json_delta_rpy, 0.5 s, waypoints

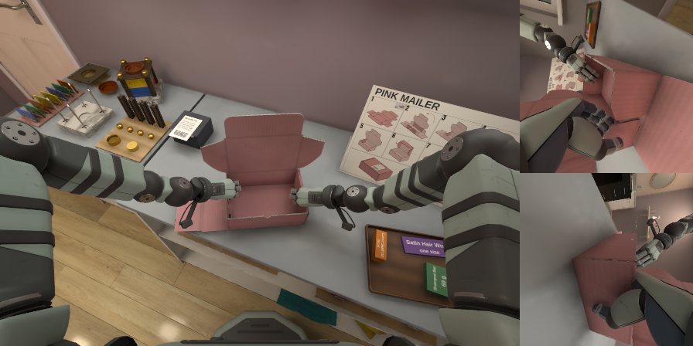R 511 -130 34, 59 12 -80, -10 99 8, 4, tips 15 31 103, 20 47 104, 4 48 103, -10 49 102. L 509 102 70, 54 4 -84, -8 100 0, 22, tips 13 -22 104, 18 -57 106, 4 -56 105, -10 -55 102. Base. Head 0 54. Camera 123 0 710, 58 0 -81, 0 -100 0

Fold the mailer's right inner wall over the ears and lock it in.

{"right": {"position": {"x": -0.5, "y": -0.1, "z": -12.2}, "rotation": {"roll": 0.1, "pitch": -0.3, "yaw": 0.4}, "grip": 0.00, "thumb": {"thumb_x": 1.6, "thumb_y": 26.0, "thumb_z": -13.4}, "index": {"index_x": -2.6, "index_y": -14.3, "index_z": -7.4}, "middle": {"middle_x": 0.3, "middle_y": -4.2, "middle_z": -1.3}, "ring": {"ring_x": -0.1, "ring_y": -1.9, "ring_z": -1.2}}, "left": {"position": {"x": -11.1, "y": 20.5, "z": 46.7}, "rotation": {"roll": 0.1, "pitch": 0.4, "yaw": 0.0}, "grip": 0.37, "thumb": {"thumb_x": -0.4, "thumb_y": 4.5, "thumb_z": 0.0}, "index": {"index_x": -0.3, "index_y": -2.8, "index_z": -0.8}, "middle": {"middle_x": 0.0, "middle_y": -4.4, "middle_z": 0.0}, "ring": {"ring_x": 0.0, "ring_y": -6.7, "ring_z": 0.0}}}
